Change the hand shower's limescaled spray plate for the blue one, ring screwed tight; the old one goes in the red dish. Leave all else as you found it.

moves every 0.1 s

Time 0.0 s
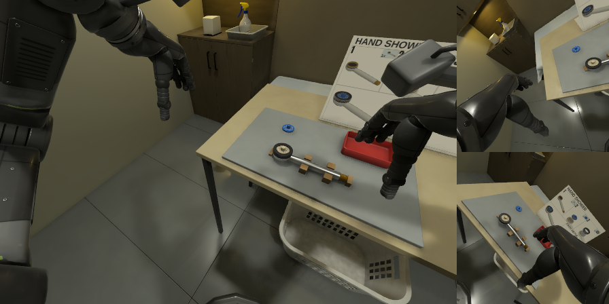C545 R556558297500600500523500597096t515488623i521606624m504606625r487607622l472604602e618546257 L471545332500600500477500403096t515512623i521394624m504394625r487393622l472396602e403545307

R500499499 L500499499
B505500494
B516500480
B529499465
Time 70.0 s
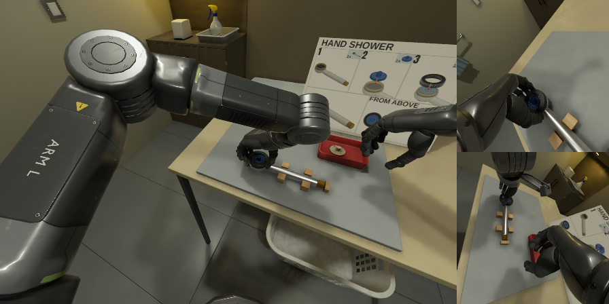C545 R577576314500600500447500585030t515524624i520569625m504569625r487569621l472571610e629559235 L516598336499600500560500420052t516485624i522418625m504419625r488425622l473422609e458527311

L499499500500557499500t500470493i499521497m500510499
L499499500500558499500t500473494i499518498m500509499e450495502
L499499500500557499500t501476495i499516498m500508499
L499499500500557499500t501478496i499515499e447508500
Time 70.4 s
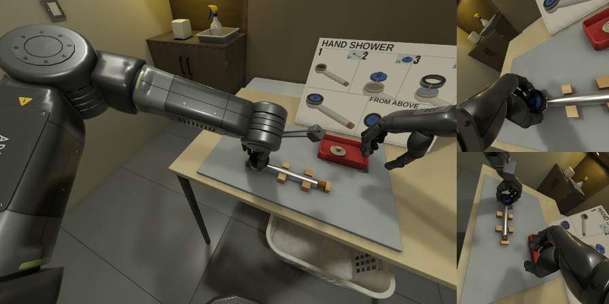C545 R578576314500600500447500585030t515524624i520569625m504569625r487569621l472571610e629559235 L516599336499600500483499401052t514485624i521418625m504419625r488425622l473423609e439525312

L499499500500556499500t501480496i499516498
L499499499500549499500i500515498m501507498e461509496
L499499499500543499500t501479496i500516498e475503495
L500499499499539499500t502476496i500517498m501508499e484501496
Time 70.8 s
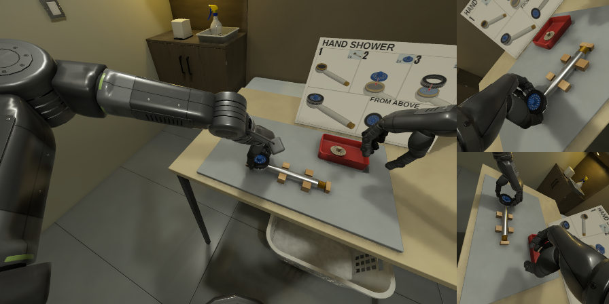C546 R578576314500600500447500585030t515524624i520569625m504569625r487569621l472571610e629559234 L516599336499600500425499434052t514486624i521418625m504419625r488425622l473423609e424528310

L500498500499537499500t502473495i499518498m500509499
L499498500500536499500t503472494i499518497
L499499500500536499500m500509498
L499499500500538499500t502473494
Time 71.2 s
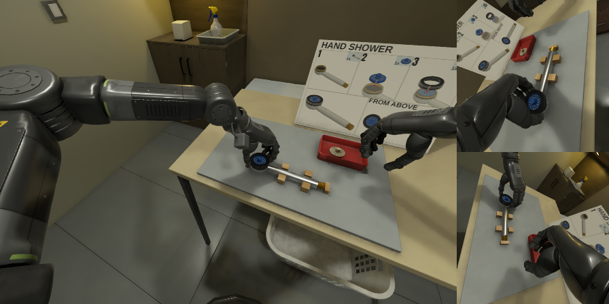C545 R578577315500600500447500585030t515524624i520569625m504569625r487569621l472571610e629559234 L517599336499600499402499480052t515486624i521418625m504419625r488425622l473423609e419536312

L499498500500540499500
L499498499501542500500e514528509
L499499499501548500500
L499499498500554500500t500474495i501517498e541520511
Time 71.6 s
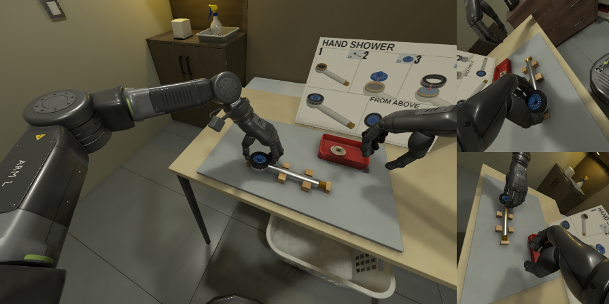C546 R578576314500600500447500585030t515524624i520569625m504569625r487569621l472571610e629559234 L516598336500600500405500532052t517485624i519418625m503419625r488425622l473423609e424547315

L499500498500558500500
L500499499500558500500t499476495m501508498e561507505
L499500498500558501500m501507499
L499499499501556501500t499476495
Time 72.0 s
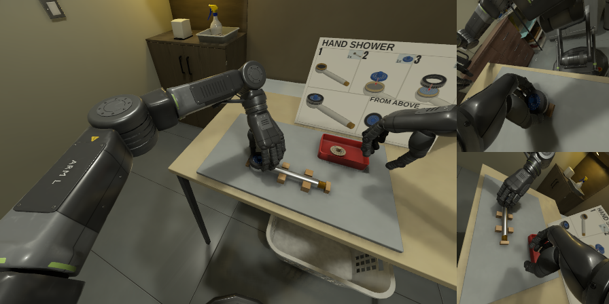C546 R578576314500600500447500585030t515524624i520569625m504569625r487569621l472571610e629559234 L516599336500600499467501594052t515486624i521418625m504419625r488425622l473423609e446552317

L499499499501546500500i499516498e552497493
L499499499501534501500
L498498499501519501500
hold
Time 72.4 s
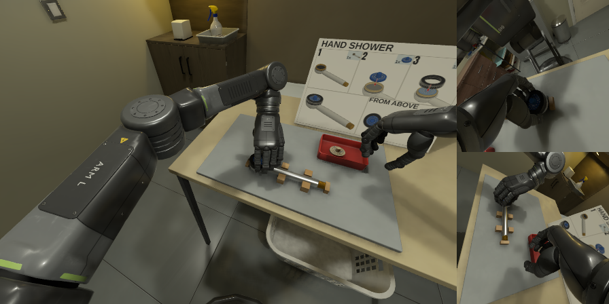C545 R577576314500600500447500585030t515524624i520569625m504569625r487569621l472571610e629559234 L516599336500600499508501600052t514486624i521418625m504419625r488425622l473423609e461551315

hold
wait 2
Lt502482497i500513499m501506499
Lt501494500i500504500m500502500
Lt500501500i500499500m500499500r500499500l500499500
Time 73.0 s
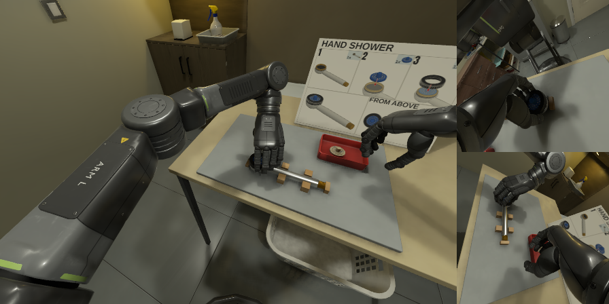C545 R578576314500600500447500585030t515524624i520569625m504569625r487569621l472571610e629559234 L516599336500600500508500600054t514487624i521418626m504418625r488425622l473423609e462551315

L498499500500497500500t500501500i500499500m500499500r500498500l500498500
L498499500500488500500t500501500i500498500m500498500r500497500l500497500
L498499499500476500500t500502500i500498500m500498500r500497500l500497500
L499499499501462500500t500507500i500494500m500494500r500493500l500493500e461501507
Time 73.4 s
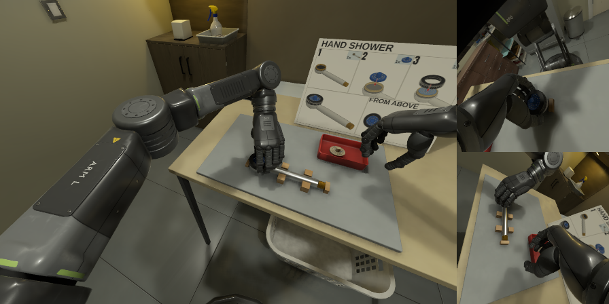C545 R578576314500600500447500585030t515524624i520569625m504569625r487569621l472571610e629559234 L516599336499600500486500599059t514489624i521415626m504416625r488422622l472419609e457552316

L499499499501450500500t501508500i500493500m500493500r500488500l500489500
L498498499500443500500t501505500i500496500m500496500e440498502
L498498499500442499500i500501500m500500499
L499498499500442499500m500502500e445488493
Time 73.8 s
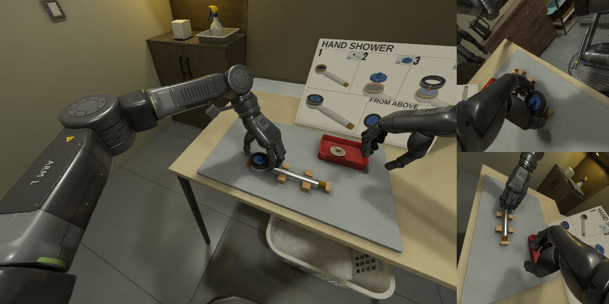C545 R578576314500600500447500585030t515524624i520569625m504569625r487569621l472571610e629559234 L516599336499600501426499568070t514495624i521410626m505410625r488411622l472410609e435551317

L499501499500443499500
L500500500500449499500m500501501e466472489
L500500500500455499500
L499500499500459500500i499500500e491461489
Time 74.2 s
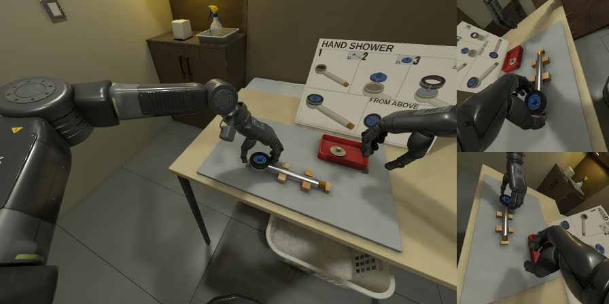C545 R578576314500600500447500585030t515524624i520569625m504569625r487569621l472571610e629559234 L517599336499600500400499494068t515495624i521412626m504412625r488411622l473410609e420540313

L499499498500463500500
L500498499501465500500
L500499499500466500500
L499499498500464500500e510488498
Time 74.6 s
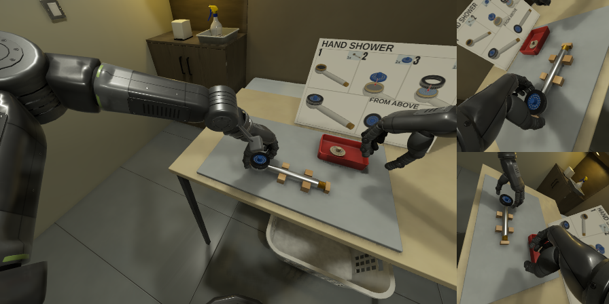C545 R578576314500600500447500585030t515524624i520569625m504569625r487569621l472571610e629559234 L516599336499600500415499447068t515495624i521412626m504412626r488411622l473410609e422525309

L499499499500461500500e509509506
L499500500500457500500e514519511
L500498500501452500500
L499500499500446500500
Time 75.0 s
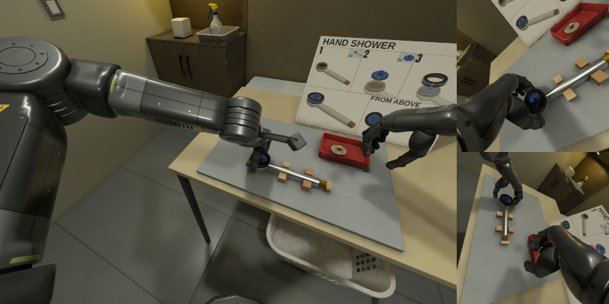C546 R578575314500600500447500585030t515524624i520569625m504569625r487569621l472571610e629559234 L516598335500600499463499407068t515495624i521412626m504412626r488411622l473410609e429528311

L500497500501444500500
L499499499500442501500e554497501
L499499499500442501500
L499499498500442501500e554500495
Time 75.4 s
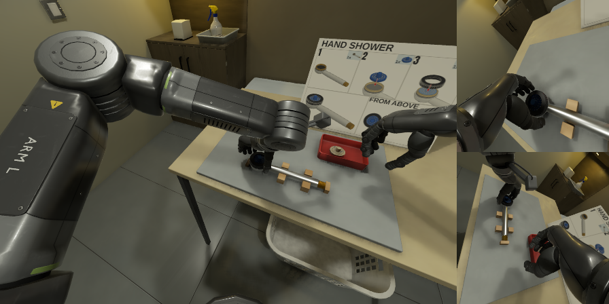C545 R578576314500600500447500585030t515524624i520569625m504569625r487569621l472571610e629559234 L516599336500600500542500409068t515495624i521412626m504412626r488411622l473410609e448527312

L499501498499443501500
L499499499499442501500e544510494
L499500498499443500500e535524499
L499499498500444500500e527531501
